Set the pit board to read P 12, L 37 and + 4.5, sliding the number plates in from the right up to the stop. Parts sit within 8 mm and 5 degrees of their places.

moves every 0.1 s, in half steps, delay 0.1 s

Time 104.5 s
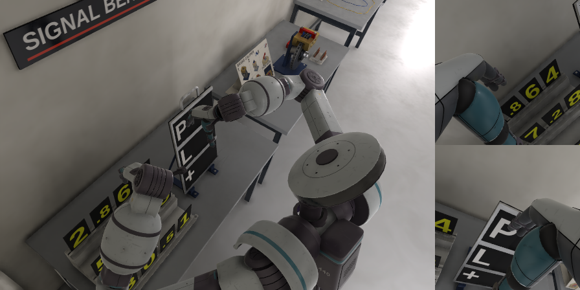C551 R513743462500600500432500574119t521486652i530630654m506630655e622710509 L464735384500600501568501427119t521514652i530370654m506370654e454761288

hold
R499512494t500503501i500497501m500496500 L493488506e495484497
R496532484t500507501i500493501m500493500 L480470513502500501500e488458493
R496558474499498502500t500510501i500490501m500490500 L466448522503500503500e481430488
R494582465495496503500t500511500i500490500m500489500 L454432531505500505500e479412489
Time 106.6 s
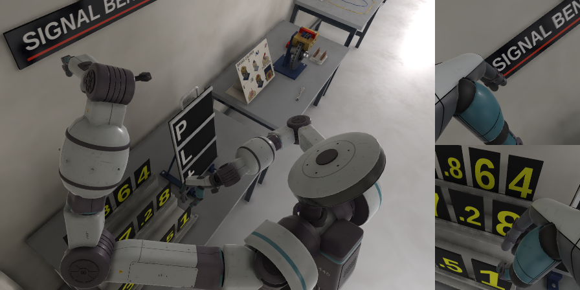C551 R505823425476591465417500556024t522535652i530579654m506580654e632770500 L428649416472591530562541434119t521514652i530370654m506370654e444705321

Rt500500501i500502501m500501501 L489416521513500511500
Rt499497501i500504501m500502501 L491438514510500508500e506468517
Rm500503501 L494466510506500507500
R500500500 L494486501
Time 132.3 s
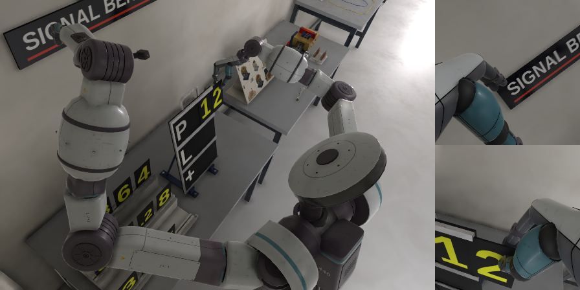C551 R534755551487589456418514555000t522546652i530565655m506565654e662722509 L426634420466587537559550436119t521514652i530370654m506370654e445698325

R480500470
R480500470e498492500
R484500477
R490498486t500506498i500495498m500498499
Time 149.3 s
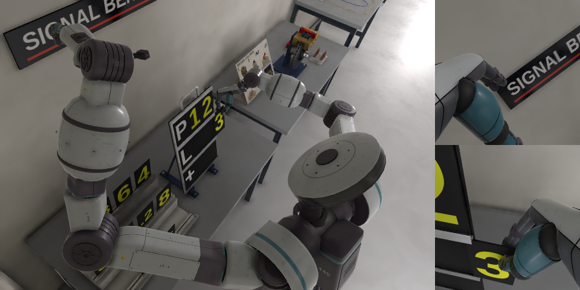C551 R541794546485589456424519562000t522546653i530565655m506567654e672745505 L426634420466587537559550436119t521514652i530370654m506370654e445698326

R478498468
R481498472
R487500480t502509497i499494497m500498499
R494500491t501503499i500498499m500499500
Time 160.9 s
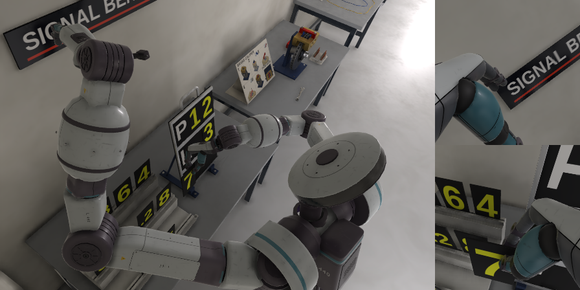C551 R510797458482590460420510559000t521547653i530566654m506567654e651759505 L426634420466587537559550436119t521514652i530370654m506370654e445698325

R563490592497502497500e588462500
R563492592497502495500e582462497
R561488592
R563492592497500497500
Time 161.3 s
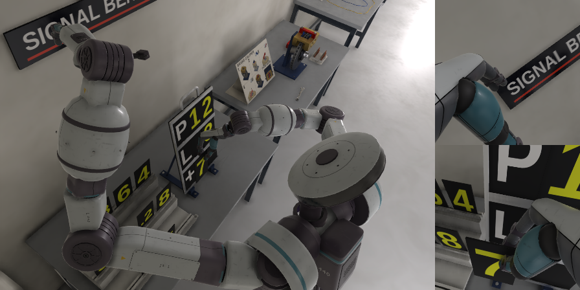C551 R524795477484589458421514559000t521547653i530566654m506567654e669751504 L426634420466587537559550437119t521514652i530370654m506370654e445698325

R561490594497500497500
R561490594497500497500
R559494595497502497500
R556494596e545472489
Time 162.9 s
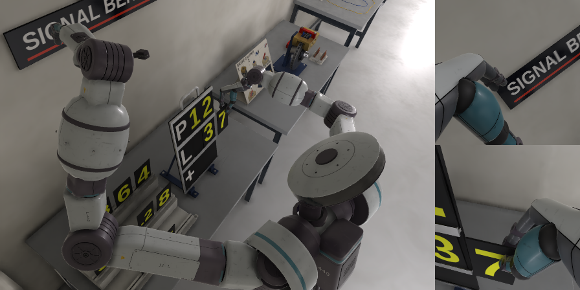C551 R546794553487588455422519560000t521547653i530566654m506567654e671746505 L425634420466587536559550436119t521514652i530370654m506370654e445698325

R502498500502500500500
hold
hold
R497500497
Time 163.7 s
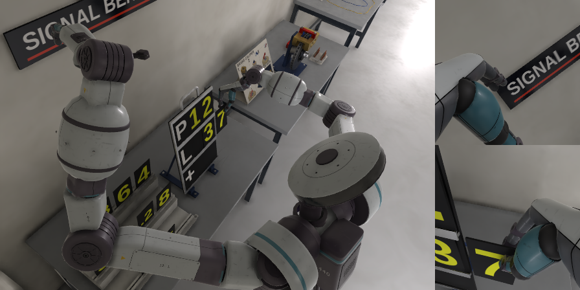C551 R545794551487589456423519560000t521547653i530566654m506567654e672745505 L425634420466587537559550436119t521514652i530370654m506370654e445698325

R493500489
R493500489
R494500491
R494500491
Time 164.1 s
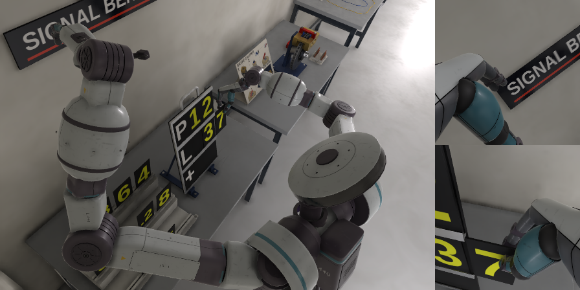C551 R543794549487589456423519560000t521547653i530566654m506567654e671746505 L426634420466587536559550436119t521514652i530370654m506370654e445698326

R493500489
R493500489
R494502491
hold
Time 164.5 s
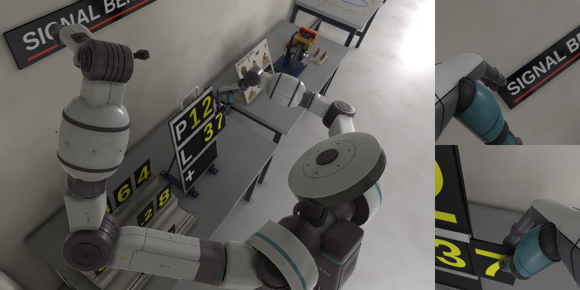C551 R542794547487589456423518561000t521547653i530566655m506567654e671746505 L426634420466587537559550436119t521514652i530370654m506370654e445698325

hold
hold
R494498491
R485498481498498500500
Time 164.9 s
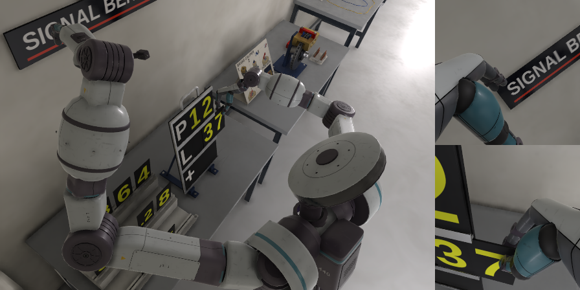C551 R541794546487589456423519561000t521547653i530566655m506567654e671746505 L426634420466587537559550436119t521514652i530370654m506370654e445698325

R479498472
R479500470500500500500
R481500474
R487500480t501508498i500494498
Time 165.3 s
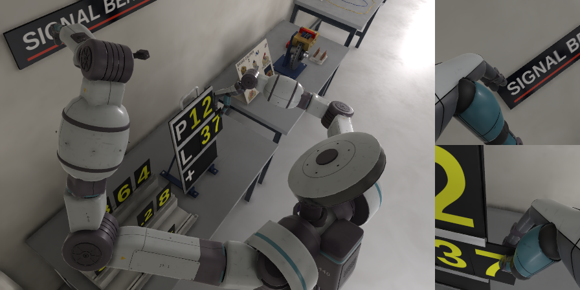C551 R537794541487589456422519560000t521547653i530566655m506567654e670747505 L425634420466587536559550436119t521514652i530370654m506370654e445698326

R493498489t500503499i500498499m500499499
Rt500499500i500501500m500501500
hold
R500500500t500499500i500501500m500501500
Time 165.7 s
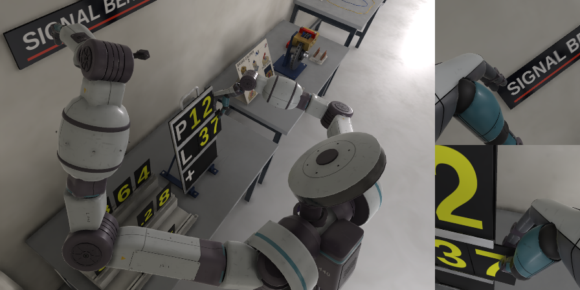C551 R536794540487589456422519560003t521545653i530567655m505569654e669747505 L426634420466587537559550436119t521514652i530370654m506370654e445698325

Ri500501500m500501500
Rt500497500i500503500m500503500
Rt500494500i500508500m500507501
Rt500491500i500512500m500510501
Rt500492500i500510500m500509501
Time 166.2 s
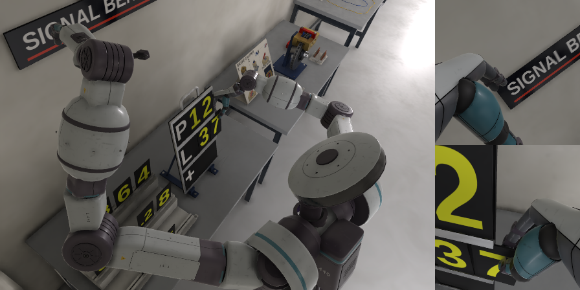C551 R536794539487589456422519560012t521541653i530573655m505574654e669747505 L426634420466587537559550436119t521514652i530370654m506370654e445698325

Rt500496500i500506500
hold
hold
hold
R503502503e500492502
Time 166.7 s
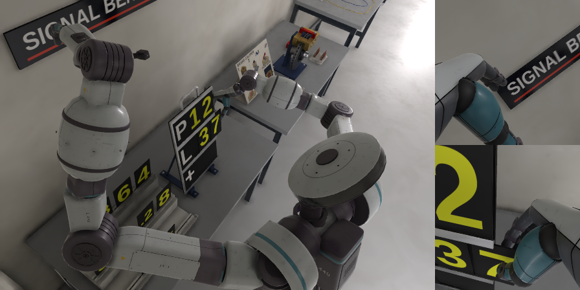C551 R536794539487589456422519560026t521535653i530581655m505581655e669747505 L426634420466587537559550436119t521514652i530370654m506370654e445698325

R511512522500496498500
R520520542500492498500
R517530556497492497500
R507534554497492497500
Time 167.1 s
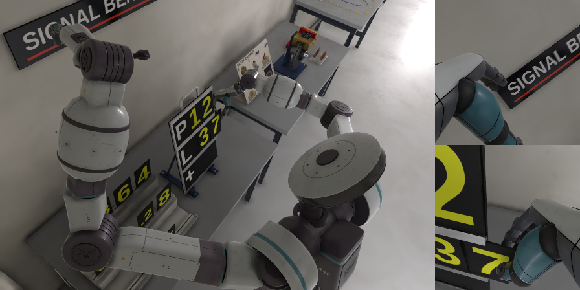C551 R539797545490589455420520557026t521535653i530581655m505581655e667747505 L426634420466587537559550436119t521514652i530370654m506370654e445698325

R487526522
R469514483
R464504451
R465500440
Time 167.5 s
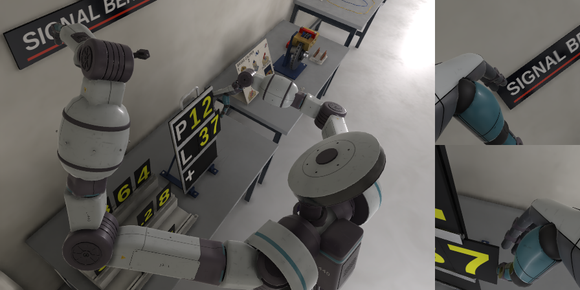C551 R535801546492588453419522555026t521535653i530581655m505581655e662750506 L425634420466587536559550436119t521514652i530370654m506370654e445698326

R474498451e500496502
R480498466
R490500484
hold
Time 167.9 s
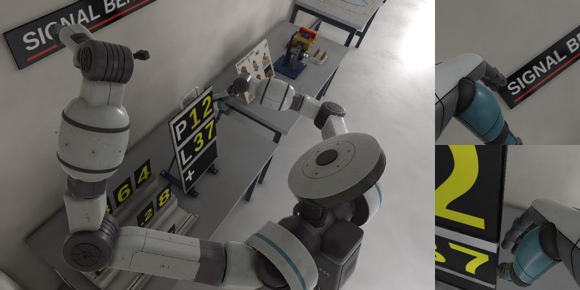C551 R531801538492588454419522555026t520535653i530581655m505581655e662749506 L426634420466587537559550436119t521514652i530370654m506370654e445698326

Rt502500500
hold
hold
hold
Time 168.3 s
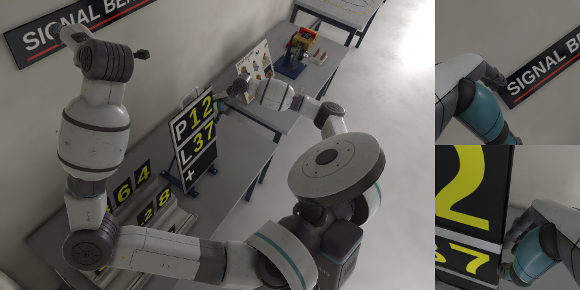C551 R531801538492588454419522555026t520535653i530581655m505581655e662749506 L426634420466587537559550436119t521514652i530370654m506370654e445698326

R518494514
R539488526t503499501
R568476517502500500500t501500501
R584468488504500499500t499500500
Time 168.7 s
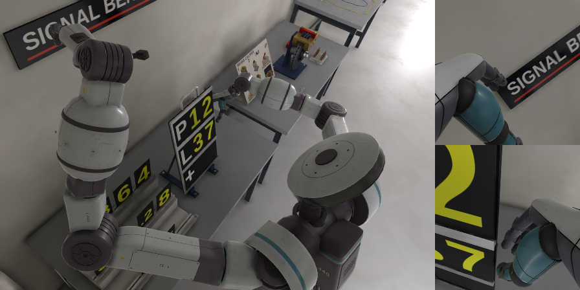C551 R538799541492589454419521555026t522534654i530581655m505581655e667748505 L425635420466587537559550436119t521514652i530370654m506370654e445698326

R579462452508500500500
R561462420510498500500e587464477
R531466398510498498500e564466483
R503468390512498497500
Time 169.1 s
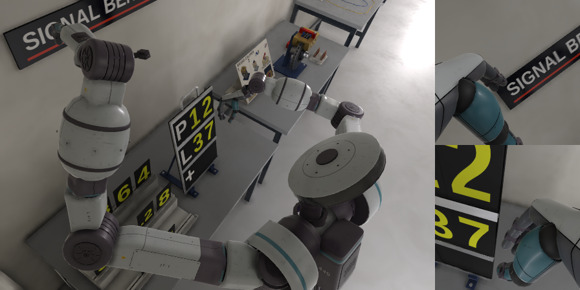C551 R550792530493591460419518556026t521535653i530581655m505581655e685741501 L426634420466587537559550436119t521514652i530370654m506370654e445698326

R480478388512498497500
R463480394512498497500
R453482396510498498500
R447484397510498498500
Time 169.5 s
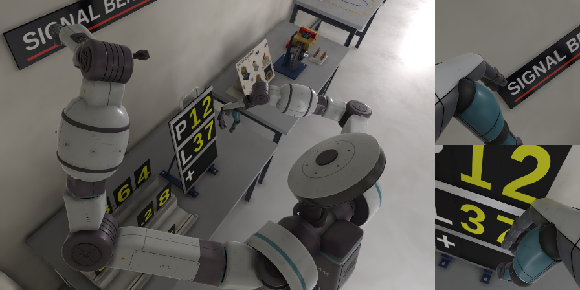C551 R545787508494595469419514557026t521535653i530581655m505581655e683741502 L425634420466587537559550436119t521514652i530370654m506370654e445698326

R443484398512498497500e433510520
R439486399512498497500e419510523
R436486402512498497500e407512522
R434490405512498497500e396518521
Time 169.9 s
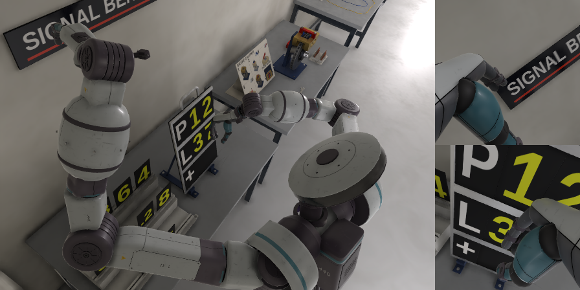C551 R534784487496597477419510557026t521535653i530581655m505581655e667744506 L426634420466587537559550436119t521514652i530370654m506370654e445698326

R431486407514498499500e387514517
R433490407514498497500e377514511
R429490408512498497500e369510504
R424490411512498499500e364506499
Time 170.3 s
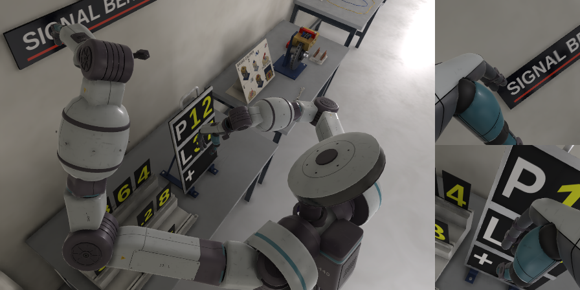C551 R519781468498599486418506557026t521535653i530581655m505581655e642746509 L426634420466587536559550436119t521514652i530370654m506370654e445698325

R419494417512498499500e360504492
R411494429512498497500e360502484
R402498449510500498500e369496476
R394506470510500500500e382496470
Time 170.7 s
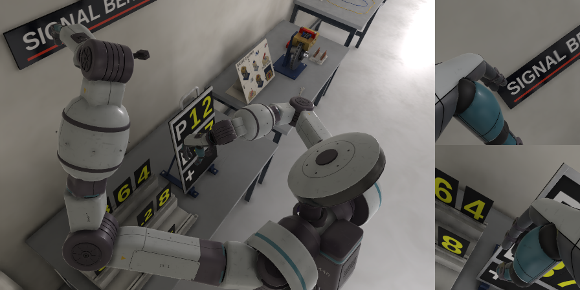C551 R502780453499600494418503557026t521535653i530581655m505581655e614746506 L426634420466587536559550436119t521514652i530370654m506370654e445698326

R391510493510500500500e398496471
R390512512508498500500e415498471
R391516528e430500473
R393520536e438502474
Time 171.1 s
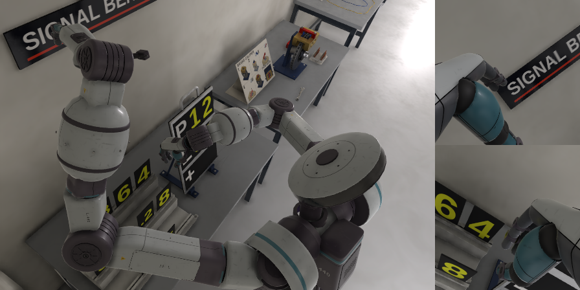C551 R479782452501600500417501556026t521535653i530581655m505581655e594745499 L425634420466587536559550436119t521514652i530370654m506370654e445698325

R400524538e444504472
R408524536e448506473
R429522529e462506478
R454520521
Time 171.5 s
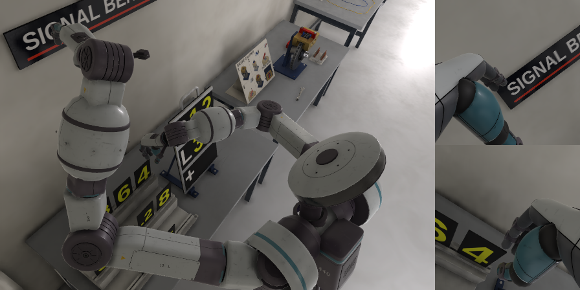C551 R459787459501600499417501556026t521535653i530581655m505581655e583746494 L425634420466587536559550436119t521514652i530370654m506370654e445698326

R477508514
hold
hold
hold
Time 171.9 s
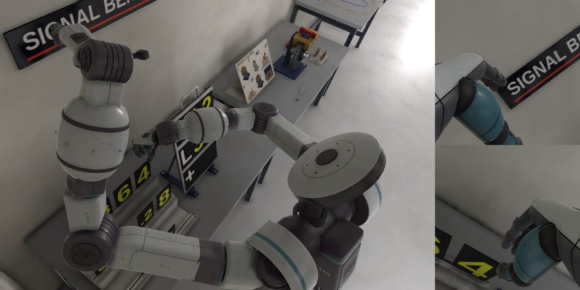C551 R454789461500600500417500556026t521535653i530581655m505581655e581747493 L426634420466587536559550436119t521514652i530370654m506370654e445698326

R500520498
R499540496t500502500i500498500m500497500
R500556498t500505500i500495500m500494500
R500556500t500505500i500495500e505526495
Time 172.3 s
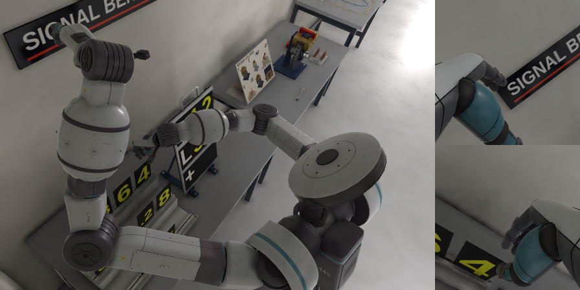C551 R454794461500600500417500556024t521536653i530580655m505579655e582750492 L425635420466587536559550436119t521514652i530370654m506370654e445698325

R502554500t500505500i500495500m500494500e505522495
R500540500t500505500i500495500m500494500e503516497
R500522500t500505500i500495500m500494500
R500510500500502500500t500505500i500494500m500494500
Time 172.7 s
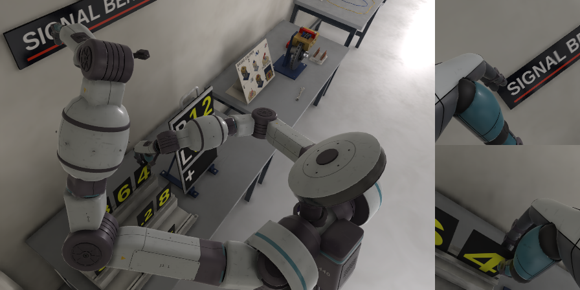C551 R454804461500600500417500556010t521542653i530573655m505571655e583754491 L426634420466587536559550436119t521514652i530370654m506370654e445698326

Rt500505500i500494500m500494500
Rt500505500i500494500
Rt500502499i500498499m500498499
Rt501506498i500497498m501497498
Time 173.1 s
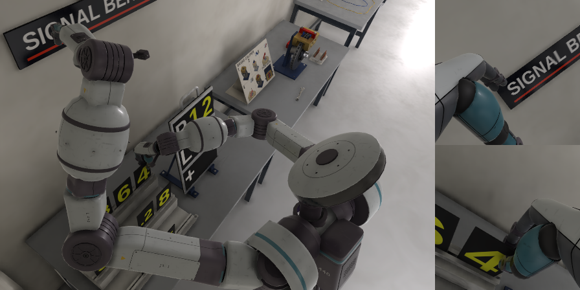C551 R454804461500600500418500557001t521545654i530567655m505567656e582754491 L426634420466587537559550436119t521514652i530370654m506370654e445698326

Rt501511496i500495497m501496497
R500496500t501512496i500494498
R500476500t501512496m500495498
R500456500i499494498
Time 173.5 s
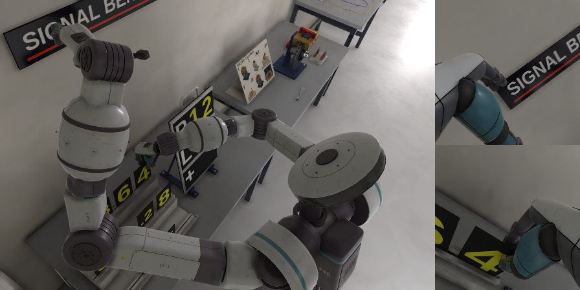C551 R454804461500600500418500557000t522547653i530567654m506567655e582754491 L425634420466587536559550436119t521514652i530370654m506370654e445698326

R500448500
R501454498
R500472500
R500490500
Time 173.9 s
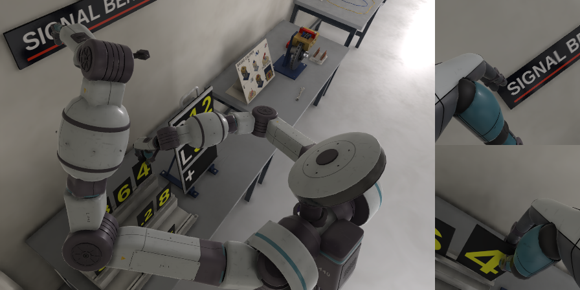C551 R454794461500600500418500557000t522547653i529567654m506566655e582750492 L426634420466587537559550436119t521514652i530370654m506370654e445698326

hold
hold
R519488493e512490509
R540476486e525486519
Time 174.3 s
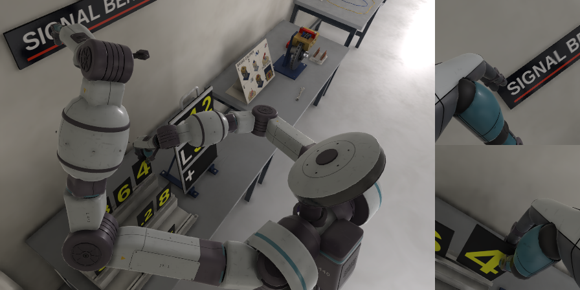C551 R454794461500600500418500557000t522547653i529567654m506566655e582749493 L425634420466587536559550436119t521514652i530370654m506370654e445698326

R565460480e539484526
R585456476e548486530
R595450475e554482530
R597456475499498496500e556484528
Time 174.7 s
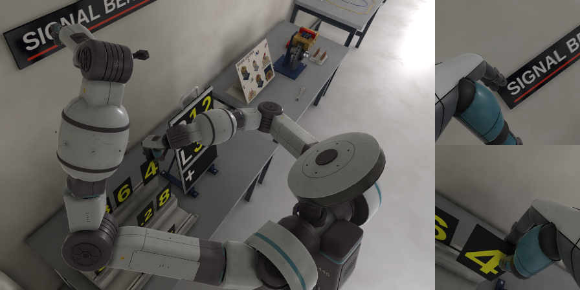C551 R469785456499600500418499557000t522547653i529567654m506566655e592746499 L426634420466587537559550436119t521514652i530370654m506370654e445698326

R600466478497498497500e562488526
R603480484497498495500e568492527
R607498499e581500528
R605508516495498495500e595504527
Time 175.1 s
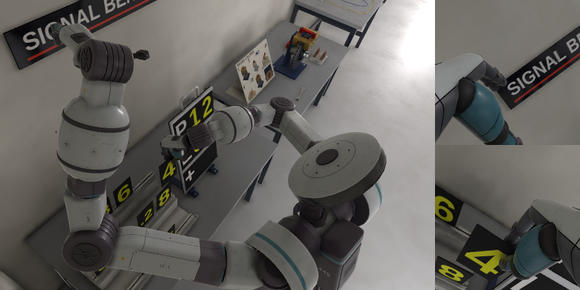C551 R492779452500600499417500556000t522547653i529567654m506566655e607745504 L425634420466587537559550436119t521514652i530370654m506370654e445698325

R598522539495498495500e606508524
R590528557495498495500e613506518
R580534567495500495500e616506514
R573536575497500495500e615502508
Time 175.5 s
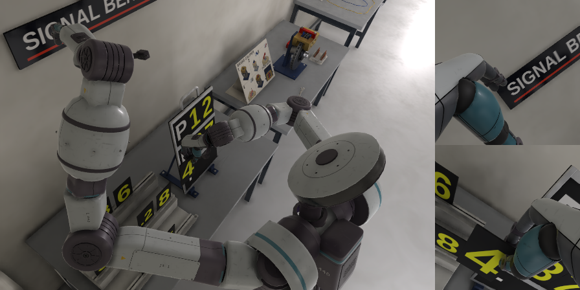C551 R510784460502600497416504555000t522547653i529567654m506566655e630746508 L426634420466587537559550436119t521514652i530370654m506370654e445698326

R569538576497498495500e612500502
R568538578e611500498
R566538581495498497500e605498494
R564538581e599494491
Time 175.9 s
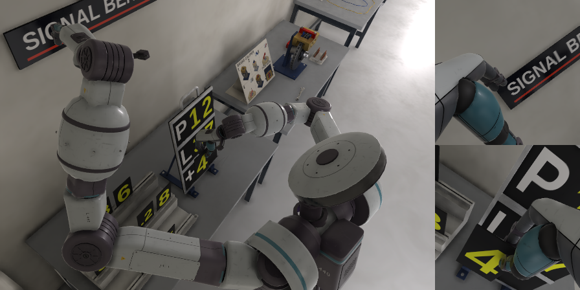C551 R524792476505600495416507554000t522547653i529567654m506566655e653746508 L425635420466587537559550436119t521514652i530370654m506370654e445698325

R563538582497500497500e592490489
R563542582497500497500e585492484
R561538582498498499500e582488483
R561540582498498499500
